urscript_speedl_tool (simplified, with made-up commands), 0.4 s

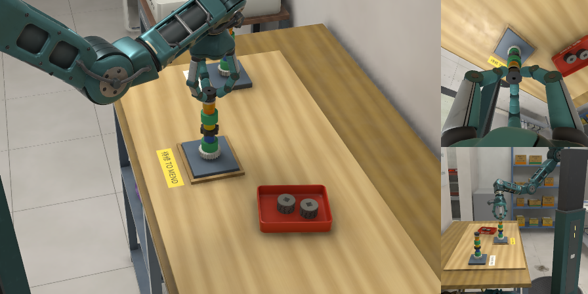R -21 766 1162, 0 100 -1, 37 -1 -93, 26, tips 0 -22 152, 17 10 151, -19 11 152. Base. Camera 962, 0 62 79, 100 0 0

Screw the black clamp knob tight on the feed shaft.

speedl(in_tool([-0.003, 0.000, 0.001, 0.00, 0.01, 2.02]), a=5)
rq_move(236)
set_thumb([0.000, -0.004, 0.000])
set_index([0.002, 0.000, 0.002])
set_middle([-0.002, 0.002, 0.002])
set_base([0.000, 0.000, 0.000])
